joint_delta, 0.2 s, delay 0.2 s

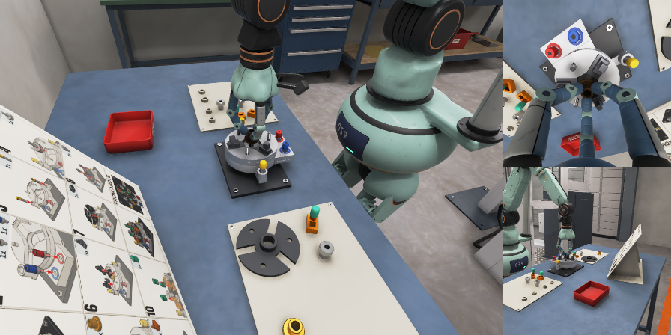R joints -9 18 119 -2 36 -19, 402 68 104, 0 0 -100, 87 49 0, 15, tips 0 -16 146, 14 8 146, -14 7 146. Torso joints 298. Base. Camera 565 538 453, -25 -69 -68, -95 30 4

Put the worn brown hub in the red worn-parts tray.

R517482460505559478485t500512494i484491491m516492491 B500500500
